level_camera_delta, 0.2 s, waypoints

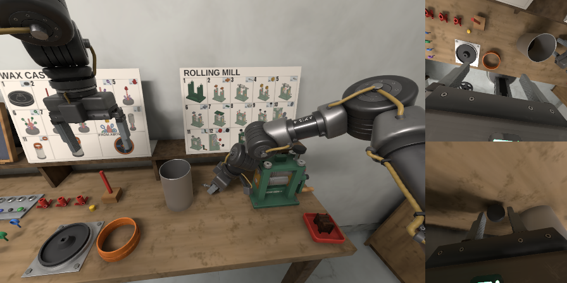R 7 469 437, -42 87 26, -52 0 -85, 48. L -268 205 322, 0 100 0, 100 0 10, 110. Base. Camera 498, 0 52 85, 100 0 0

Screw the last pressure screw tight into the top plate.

R499506500500500500500 L500500499 B500500500
